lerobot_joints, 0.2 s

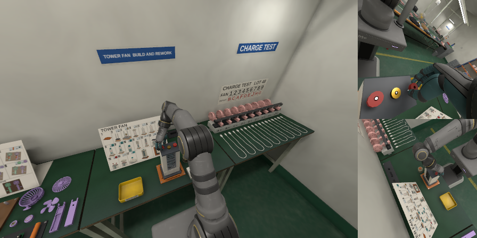R joints 0 32 -3 77 28 98 -135, 452 58 263, 0 0 -100, -65 76 0, 13, tips 12 26 104, 20 51 105, 5 53 105. Torso joints 569. Base. Camera 21 128 776, 75 -29 -60, -36 -93 0
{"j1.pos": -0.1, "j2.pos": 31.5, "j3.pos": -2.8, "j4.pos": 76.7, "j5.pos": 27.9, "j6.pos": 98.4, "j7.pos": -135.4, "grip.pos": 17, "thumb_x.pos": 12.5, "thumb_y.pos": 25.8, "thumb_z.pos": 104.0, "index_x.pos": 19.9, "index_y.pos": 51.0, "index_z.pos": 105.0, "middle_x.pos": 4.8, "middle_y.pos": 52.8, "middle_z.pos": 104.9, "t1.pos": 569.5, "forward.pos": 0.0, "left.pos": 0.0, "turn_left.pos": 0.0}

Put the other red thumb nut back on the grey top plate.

{"j1.pos": 0.0, "j2.pos": 31.5, "j3.pos": -3.0, "j4.pos": 77.7, "j5.pos": 28.5, "j6.pos": 96.9, "j7.pos": -134.7, "grip.pos": 1, "thumb_x.pos": 13.0, "thumb_y.pos": 37.8, "thumb_z.pos": 100.2, "index_x.pos": 18.9, "index_y.pos": 45.3, "index_z.pos": 103.2, "middle_x.pos": 5.5, "middle_y.pos": 46.1, "middle_z.pos": 102.2, "t1.pos": 569.5, "forward.pos": 0.1, "left.pos": 0.1, "turn_left.pos": 0.0}
